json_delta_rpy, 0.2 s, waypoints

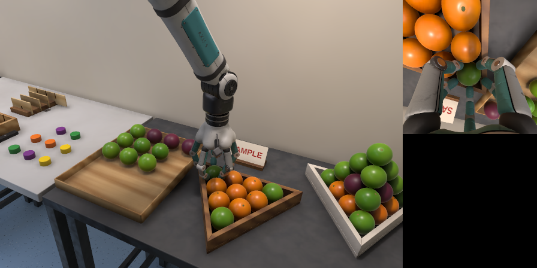R 670 26 907, 0 0 -100, 8 100 0, 52, tips 0 -34 146, 32 -11 147, 20 28 146, -20 28 147, -33 -10 146. Base. Camera 194 -467 1404, 57 66 -49, 77 -64 4

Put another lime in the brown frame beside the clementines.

{"arm": {"position": {"x": -0.2, "y": -0.6, "z": 5.8}, "thumb": {"thumb_x": 0.0, "thumb_y": 0.0, "thumb_z": 0.3}, "index": {"index_x": 0.1, "index_y": -0.2, "index_z": 0.0}, "middle": {"middle_x": 0.0, "middle_y": -0.2, "middle_z": 0.0}, "ring": {"ring_x": -0.2, "ring_y": 0.6, "ring_z": 0.0}, "little": {"little_x": 0.1, "little_y": 0.0, "little_z": -0.1}}, "base": {"forward": -0.1, "left": 0.1, "turn_left": 0.0}}
